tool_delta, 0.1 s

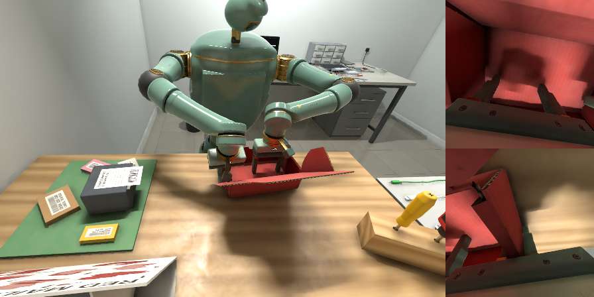R 26 479 518, -5 94 34, -98 2 -21, 14. L 183 483 543, 1 100 -2, -99 0 -15, 79. Base. Camera 498, 3 59 81, 100 -5 0

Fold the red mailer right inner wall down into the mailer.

R503503518499489502486 L499499512502498500501 B500500500
